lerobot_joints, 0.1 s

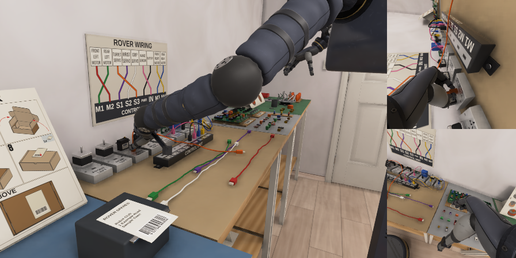R joints 90 82 -95 117 100 -45 13, 464 -278 290, -13 32 -94, 92 39 0, 96, tips 15 -12 123, 21 106 124, 4 106 125, -13 107 122, -28 104 102. L joints -8 54 -6 77 116 -23 -128, 515 519 42, 65 36 -67, -52 85 -5, 0, tips 11 -37 123, 16 -58 125, 7 -45 63, -10 -43 56, -22 -42 51. Torso joints 813. Base. Camera -299 825 335, 80 -54 -25, -55 -83 2
{"right_j1.pos": 90.4, "right_j2.pos": 82.2, "right_j3.pos": -95.3, "right_j4.pos": 116.6, "right_j5.pos": 99.7, "right_j6.pos": -45.4, "right_j7.pos": 12.9, "right_grip.pos": 100, "right_thumb_x.pos": 15.0, "right_thumb_y.pos": -12.1, "right_thumb_z.pos": 123.1, "right_index_x.pos": 21.1, "right_index_y.pos": 105.7, "right_index_z.pos": 124.2, "right_middle_x.pos": 4.0, "right_middle_y.pos": 106.3, "right_middle_z.pos": 125.3, "right_ring_x.pos": -12.5, "right_ring_y.pos": 106.7, "right_ring_z.pos": 121.6, "right_little_x.pos": -28.1, "right_little_y.pos": 104.4, "right_little_z.pos": 102.2, "left_j1.pos": -7.7, "left_j2.pos": 54.1, "left_j3.pos": -6.2, "left_j4.pos": 76.5, "left_j5.pos": 116.0, "left_j6.pos": -23.3, "left_j7.pos": -128.4, "left_grip.pos": 0, "left_thumb_x.pos": 11.5, "left_thumb_y.pos": -37.4, "left_thumb_z.pos": 123.3, "left_index_x.pos": 15.8, "left_index_y.pos": -58.1, "left_index_z.pos": 125.5, "left_middle_x.pos": 6.6, "left_middle_y.pos": -44.9, "left_middle_z.pos": 63.0, "left_ring_x.pos": -9.7, "left_ring_y.pos": -43.2, "left_ring_z.pos": 56.5, "left_little_x.pos": -21.6, "left_little_y.pos": -41.9, "left_little_z.pos": 51.3, "t1.pos": 813.3, "forward.pos": 0.0, "left.pos": 0.0, "turn_left.pos": 0.0}

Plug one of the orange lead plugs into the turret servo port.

{"right_j1.pos": 90.5, "right_j2.pos": 81.6, "right_j3.pos": -95.3, "right_j4.pos": 116.4, "right_j5.pos": 99.4, "right_j6.pos": -45.7, "right_j7.pos": 13.6, "right_grip.pos": 100, "right_thumb_x.pos": 14.9, "right_thumb_y.pos": -12.0, "right_thumb_z.pos": 123.1, "right_index_x.pos": 21.1, "right_index_y.pos": 105.6, "right_index_z.pos": 124.2, "right_middle_x.pos": 3.9, "right_middle_y.pos": 106.3, "right_middle_z.pos": 125.3, "right_ring_x.pos": -12.6, "right_ring_y.pos": 106.7, "right_ring_z.pos": 121.6, "right_little_x.pos": -28.2, "right_little_y.pos": 104.3, "right_little_z.pos": 102.2, "left_j1.pos": -6.9, "left_j2.pos": 49.0, "left_j3.pos": -0.6, "left_j4.pos": 74.5, "left_j5.pos": 106.5, "left_j6.pos": -28.5, "left_j7.pos": -125.3, "left_grip.pos": 0, "left_thumb_x.pos": 17.8, "left_thumb_y.pos": -66.0, "left_thumb_z.pos": 110.0, "left_index_x.pos": 21.8, "left_index_y.pos": -28.2, "left_index_z.pos": 109.9, "left_middle_x.pos": 6.6, "left_middle_y.pos": -44.8, "left_middle_z.pos": 62.7, "left_ring_x.pos": -9.8, "left_ring_y.pos": -43.0, "left_ring_z.pos": 56.5, "left_little_x.pos": -21.3, "left_little_y.pos": -42.0, "left_little_z.pos": 51.2, "t1.pos": 812.2, "forward.pos": 0.0, "left.pos": 0.1, "turn_left.pos": 0.0}
